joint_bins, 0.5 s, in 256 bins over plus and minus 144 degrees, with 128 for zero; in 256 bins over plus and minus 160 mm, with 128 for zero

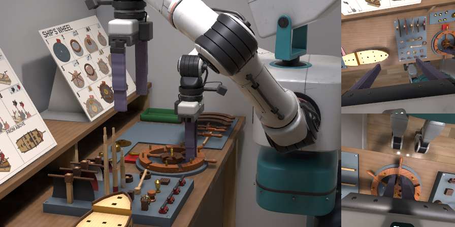R joints 106 32 -96 122 -77 85 89, 338 -91 25, 0 0 -100, 0 100 0, 19. L joints 155 46 -121 90 132 -110 39, 380 290 289, 0 0 -100, 0 -100 0, 128. Torso joints 213. Base. Camera 1 1392 584, 25 -93 -27, -97 -26 -1

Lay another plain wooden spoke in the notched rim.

131 136 132 128 133 134 122 38 128 128 128 128 128 128 128 255 128 128 128 128
